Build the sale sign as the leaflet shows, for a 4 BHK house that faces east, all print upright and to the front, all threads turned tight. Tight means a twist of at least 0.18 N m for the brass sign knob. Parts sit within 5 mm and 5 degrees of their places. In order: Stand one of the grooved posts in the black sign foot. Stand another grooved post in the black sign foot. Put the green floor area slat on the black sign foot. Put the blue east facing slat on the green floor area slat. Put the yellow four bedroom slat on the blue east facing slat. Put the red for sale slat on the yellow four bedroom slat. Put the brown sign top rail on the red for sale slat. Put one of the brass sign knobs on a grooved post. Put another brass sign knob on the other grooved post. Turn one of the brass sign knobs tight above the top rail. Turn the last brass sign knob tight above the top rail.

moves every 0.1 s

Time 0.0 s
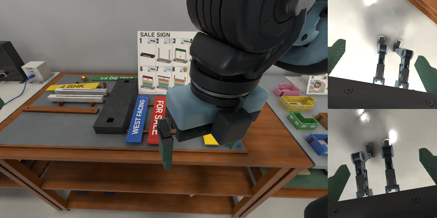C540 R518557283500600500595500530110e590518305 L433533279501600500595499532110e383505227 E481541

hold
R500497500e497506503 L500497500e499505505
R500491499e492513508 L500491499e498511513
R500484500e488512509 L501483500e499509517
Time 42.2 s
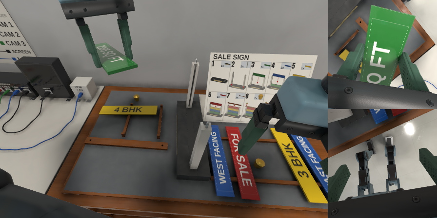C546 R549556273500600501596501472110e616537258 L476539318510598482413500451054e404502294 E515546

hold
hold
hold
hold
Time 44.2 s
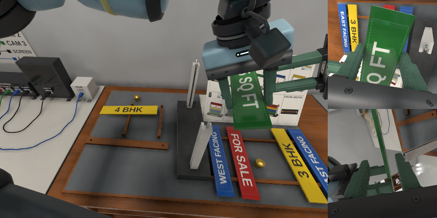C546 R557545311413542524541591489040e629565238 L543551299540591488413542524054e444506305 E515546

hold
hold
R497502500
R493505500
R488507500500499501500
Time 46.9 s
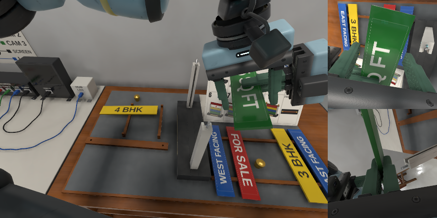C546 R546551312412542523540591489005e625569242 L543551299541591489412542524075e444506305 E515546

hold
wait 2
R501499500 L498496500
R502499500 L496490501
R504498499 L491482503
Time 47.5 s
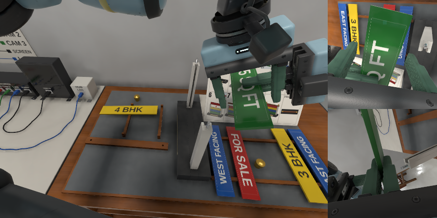C546 R546551312412542523540591489005e625569242 L542549299541591489412542524076e443505305 E515546

R505498499 L484474505500499500500
R504494500499500497500 L476476507499496502500
R500489502499499492500 L469489509497492505500
R494482507498497484500 L459502513495488508500
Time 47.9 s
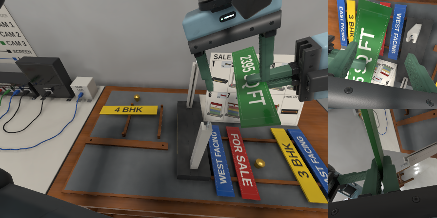C546 R548548313414546523545589488005e625565244 L532541302538592489410540517076e435502303 E515546

R487475513496496474500 L449510516494484510500
R480475519495495467500 L442514517493481511500e461500494
R473484524495495464500 L440516518493480511500e461501492
R472499526495495464500 L440516518493480512500
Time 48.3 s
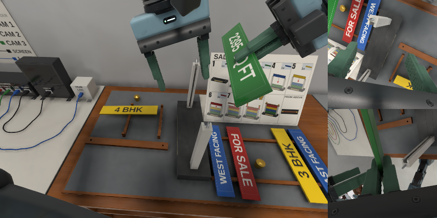C546 R540539320441580512579560487005e610540264 L509546309527596489404526489076e419503301 E515546

R473514525495495463500e434449532 L440516517493480512500
R479526522495495465500e440456521 L444514516493480512500
R485533517496496469500e448466512 L449513515494482511500e485502494
R493535512497497476500e462485508 L459512512495486509500e480510494
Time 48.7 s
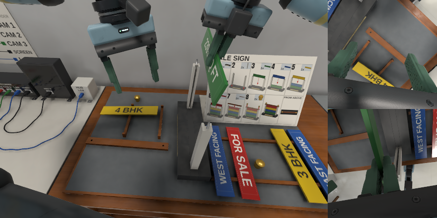C546 R531549329487599501599513491005e585522274 L485553317514598484409507459076e406505298 E515546

R497526506499498486500 L472506507497491506500
R499516502500499495500 L484503504498495503500
R500509500
R501504500500500500500 L499501500500499501500
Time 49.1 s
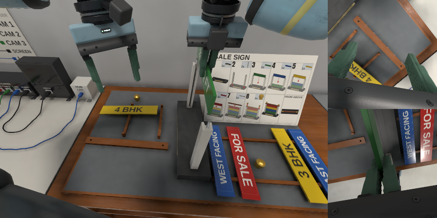C546 R529556331500600500600500492005e579521275 L476554319511598482413501451076e401508296 E515546

R500502500 L500500500
hold
hold
hold
R500501500
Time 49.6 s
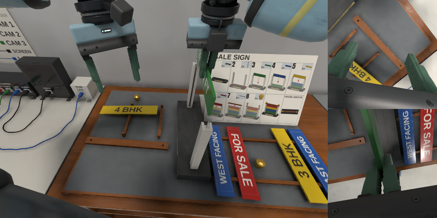C546 R529556331500600500600500492005e579522275 L476554319510598482413500450076e401507296 E515546

R500502500
R501504501
R501505501
R501505500
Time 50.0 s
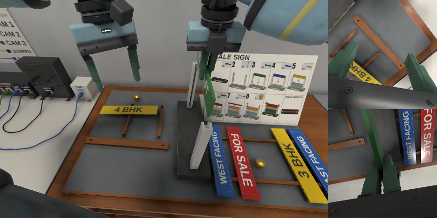C546 R530558331500600500600500492005e579523276 L476554319510598482413500450076e401507296 E515546

R501503500500500501500
R501503500
R500504500
R500508500
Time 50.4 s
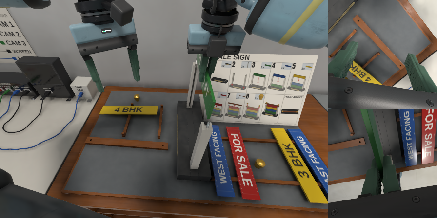C546 R530560331499600500600501492005e580524276 L476554319510598482413500450076e401507296 E515546

R500511500
R500512499
R500511500
R500511500
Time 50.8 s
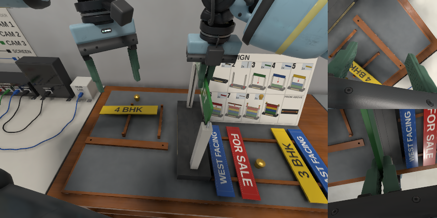C546 R530565331499600500600501492005e582526276 L476554319510598482413500450076e401507296 E515546

R500511500
R500508500
R500505500
hold
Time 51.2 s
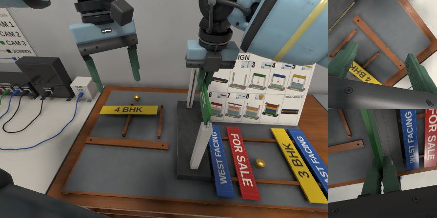C546 R530568331499600500600501492005e582528276 L476554319510598482413500450076e401507296 E515546

hold
hold
R500505500
R500513500
R500525500
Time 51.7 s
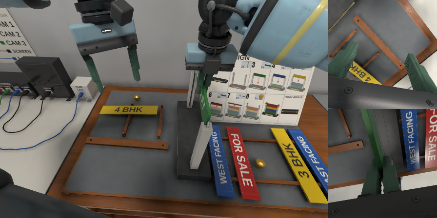C546 R530571331499600500600501492005e583530276 L476554319510598482413500450076e401507296 E515546

R500535500
R500544500
R500550500
R500553500
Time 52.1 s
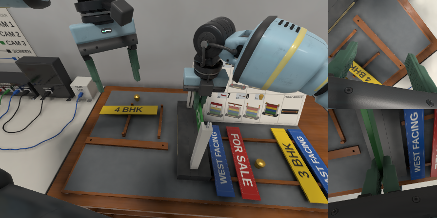C546 R530589331499600500600501492005e585539277 L476554319510598482413500450076e401507296 E515546

R500552500
R500549500
R500544500
R500536500
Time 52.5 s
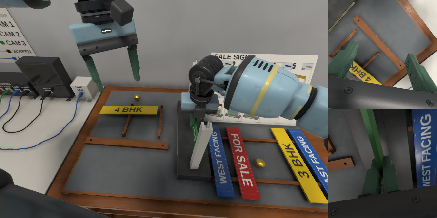C546 R530611331499600500600501492005e584551277 L476554319510598482413500450076e401507296 E515546

R500527500
R500518500
R500512500
R500506500
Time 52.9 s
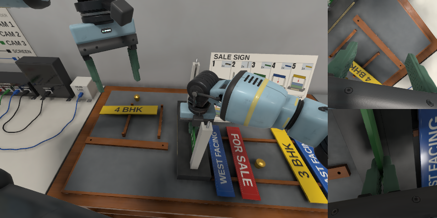C546 R530620332499600500600501492005e584556277 L476554319510598482413500450076e401507296 E515546

R500503500500500500529
hold
hold
hold
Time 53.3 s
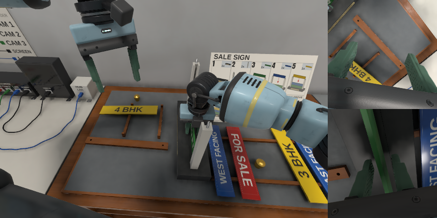C546 R530621331499600500600501492034e583556277 L476554319510598482413500450076e401507296 E515546

hold
hold
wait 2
R500493500
R500485500
